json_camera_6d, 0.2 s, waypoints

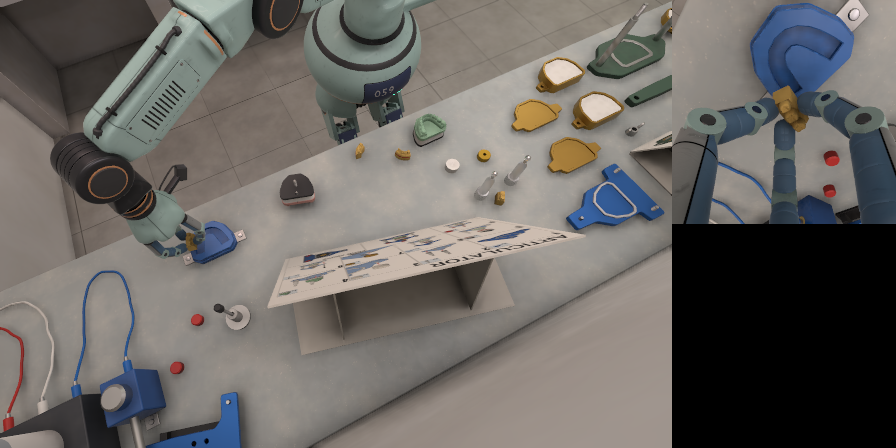R -297 33 697, 10 42 90, 60 70 -39, 15, tips 0 -13 146, 18 10 148, -10 7 147. Base. Camera 706, -5 -40 -91
{"arm": {"position": [-0.297, 0.033, 0.697], "rotation": [0.795, -0.577, 0.185, 0.598, 0.697, -0.395], "gripper": 0.015, "thumb": [0.000, -0.013, 0.146], "index": [0.018, 0.010, 0.148], "middle": [-0.010, 0.007, 0.147]}, "base": [0.000, 0.000, 0.000]}

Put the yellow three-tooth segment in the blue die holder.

{"arm": {"position": [-0.297, 0.033, 0.701], "rotation": [0.795, -0.577, 0.186, 0.598, 0.697, -0.395], "gripper": 0.000, "thumb": [0.000, -0.009, 0.145], "index": [0.005, 0.002, 0.142], "middle": [-0.002, 0.008, 0.144]}, "base": [0.000, 0.000, 0.000]}
